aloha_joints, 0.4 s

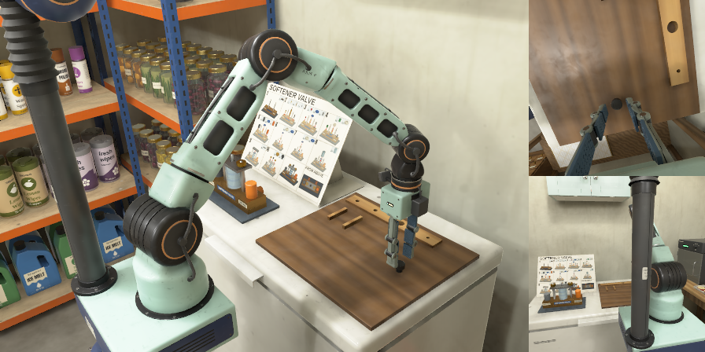R joints -7 42 -28 96 24 49 59, 542 -117 64, 0 0 -100, 100 0 0, 42. Torso joints 378. Base. Camera -235 -722 784, 50 73 -46, 81 -59 -7
[-0.126, 0.730, -0.487, 1.671, 0.426, 0.851, 1.030, 0.31, 0.378, 0.000, 0.000, 0.000]

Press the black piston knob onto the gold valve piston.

[-0.112, 0.762, -0.468, 1.680, 0.444, 0.808, 1.015, 0.31, 0.379, 0.000, 0.000, 0.000]
